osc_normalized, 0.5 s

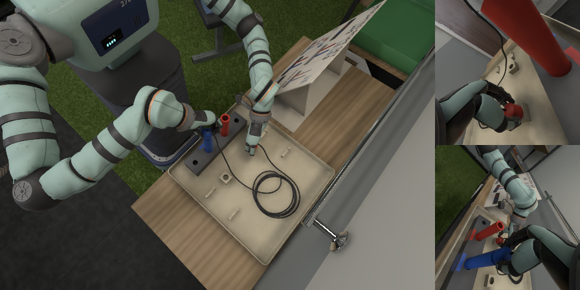R 471 -41 897, 13 -7 -99, 46 89 0, 20, tips 11 23 104, 20 55 106, 6 56 105. L 573 65 765, 13 7 -99, -45 90 0, 24, tips 12 -19 105, 21 -55 106, 5 -57 106. Base. Camera 669 -209 1469, -25 26 -93, 74 67 -1

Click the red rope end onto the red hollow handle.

[0.000, -0.001, -0.056, 0.000, 0.000, 0.000, 0.86, 0.010, 0.000, -0.004, 0.000, 0.000, 0.000, 0.000, 0.000, 0.000, 0.000, 0.000, 0.000, 0.000, 0.000, 0.000, 0.84, 0.004, -0.081, -0.022, -0.007, 0.036, -0.013, -0.001, 0.041, -0.014, 0.000, 0.000, 0.000]
